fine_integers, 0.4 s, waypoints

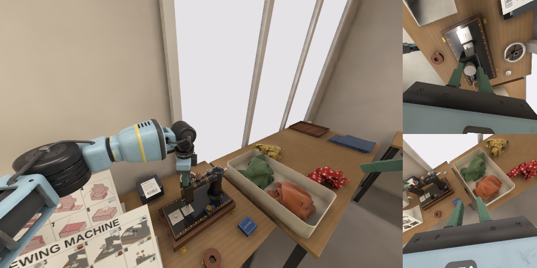R 376 -409 1249, 66 17 -73, 24 -97 -1, 30. L 522 70 1054, 0 0 -100, 100 0 0, 32. Base. Camera 117 2 1464, 89 2 -45, 2 -100 0
37591,-40895,124900,-28142,-3416,-11049,2960,52160,6995,105420,22160,22258,53,3161,0,0,0

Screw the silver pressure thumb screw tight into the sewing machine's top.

37570,-40902,124898,-28141,-3418,-11049,2960,52202,7022,105459,18853,25149,13,1870,4,-9,-2
